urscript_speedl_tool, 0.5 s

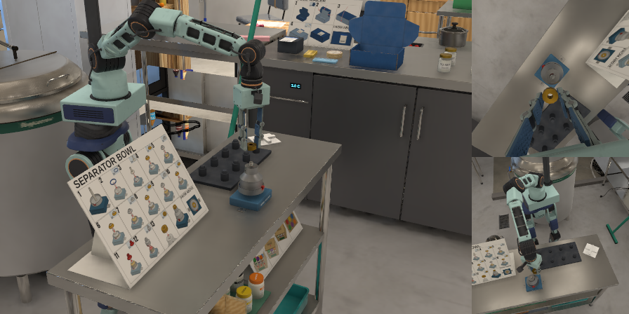R 43 675 1608, -1 100 0, -89 -1 -46, 35. Base. Camera 864, 0 41 91, 100 0 0

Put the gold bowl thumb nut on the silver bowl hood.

speedl(in_tool([0.027, 0.025, 0.007, 0.00, 0.00, 0.00]), a=5)
rq_move(209)
set_base([0.000, 0.000, 0.000])
